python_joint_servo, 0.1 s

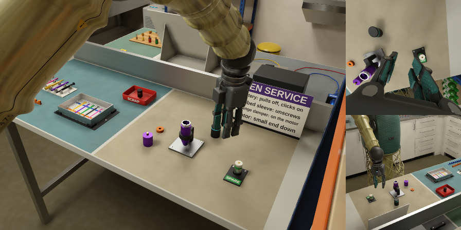R joints 136 20 5 83 -21 -55 35, 845 -386 133, -1 1 -100, -55 -84 0, 40. Torso joints 604. Base. Camera 193 -623 632, 69 45 -56, 55 -84 1
arm.servo_j([2.371, 0.345, 0.087, 1.449, -0.369, -0.955, 0.619])
arm.gripper.move(0.040)
torso.move(0.604)
base.move(0.000, 0.000, 0.000)

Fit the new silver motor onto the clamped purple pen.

arm.servo_j([2.380, 0.393, 0.050, 1.465, -0.392, -0.940, 0.580])
arm.gripper.move(0.039)
